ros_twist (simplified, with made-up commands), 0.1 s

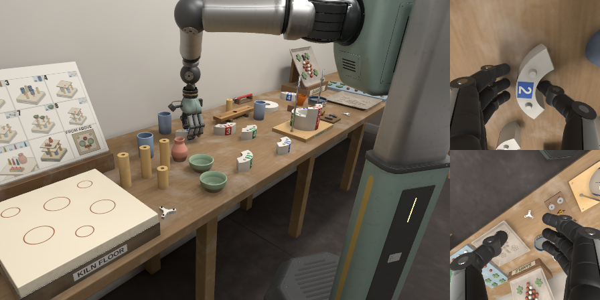R 502 -368 352, 0 0 -100, 0 100 0, 49, tips 0 -35 144, 23 33 146, 0 33 146, -23 33 146. L 463 508 32, -1 1 -100, 95 32 -1, 41, tips 0 30 145, 23 -29 146, 0 -29 147, -23 -29 146. Base. Camera -717 753 536, 85 -29 -44, -30 -95 5

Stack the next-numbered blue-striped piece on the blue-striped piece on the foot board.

right_twist: {linear: {x: 0.000, y: 0.000, z: 0.000}, angular: {x: 0.00, y: 0.00, z: 0.00}}
right_gripper: {position: 0.050}
right_thumb: {thumb_x: 0.000, thumb_y: 0.000, thumb_z: 0.000}
right_index: {index_x: 0.000, index_y: 0.000, index_z: 0.000}
right_middle: {middle_x: 0.000, middle_y: 0.000, middle_z: 0.000}
right_ring: {ring_x: 0.000, ring_y: 0.000, ring_z: 0.000}
left_twist: {linear: {x: 0.000, y: 0.000, z: 0.000}, angular: {x: 0.00, y: 0.00, z: 0.00}}
left_gripper: {position: 0.041}
left_thumb: {thumb_x: 0.000, thumb_y: 0.000, thumb_z: 0.000}
left_index: {index_x: 0.000, index_y: 0.000, index_z: 0.000}
left_middle: {middle_x: 0.000, middle_y: 0.000, middle_z: 0.000}
left_ring: {ring_x: 0.000, ring_y: 0.000, ring_z: 0.000}
cmd_vel: {linear: {x: 0.000, y: 0.000}, angular: {z: 0.00}}
